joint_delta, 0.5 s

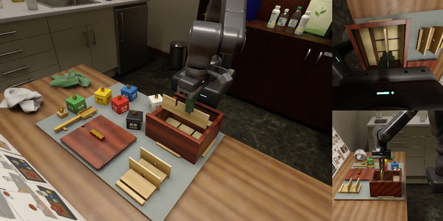R joints -23 31 97 0 53 -62, 483 107 160, 0 0 -100, 100 -10 0, 4. Torso joints 486. Base. Camera 974 274 539, -70 -36 -61, -51 86 8

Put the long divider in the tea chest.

R499580529500390501496 B500500500
